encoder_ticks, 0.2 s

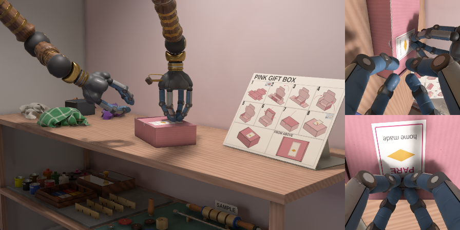R joints 23 86 -126 69 99 -54 11, 780 -175 94, 1 0 -100, 84 55 1, 15, tips 0 -18 179, 16 0 179, 0 17 179, -16 1 179. L joints 20 50 -116 110 -15 -87 -39, 590 -133 149, 84 -17 -52, 50 62 61, 22, tips 0 21 179, 21 0 179, 0 -21 179, -21 0 179. Torso joints 492. Base. Camera -233 -1665 373, 55 82 -15, 83 -56 0
2311,3023,613,2837,3177,1430,2178,15,0,-18,179,16,0,179,0,17,179,-16,1,179,2277,2621,724,3298,1874,1055,1599,22,0,21,179,21,0,179,0,-21,179,-21,0,179,492,0,0,2048

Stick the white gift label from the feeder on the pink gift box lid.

2328,3024,627,2867,3138,1428,2189,22,0,-17,179,17,0,179,1,25,183,-26,1,183,2277,2621,724,3298,1874,1055,1599,22,0,21,179,22,0,179,0,-21,179,-21,0,179,491,0,0,2048
